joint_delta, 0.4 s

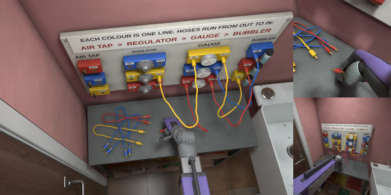R joints 10 74 50 20 -42 -10, 658 -42 22, -3 23 -97, 99 -11 -5, 0, tips 15 37 122, 16 60 122, 7 33 77, -8 29 69, -16 30 60. Torso joints 687. Base. Camera 327 128 1277, 38 -9 -92, -24 -97 0

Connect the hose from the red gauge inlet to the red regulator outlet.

R513517499543471516500t504527487i505473490m500499495r500500495l500501498 B500500500
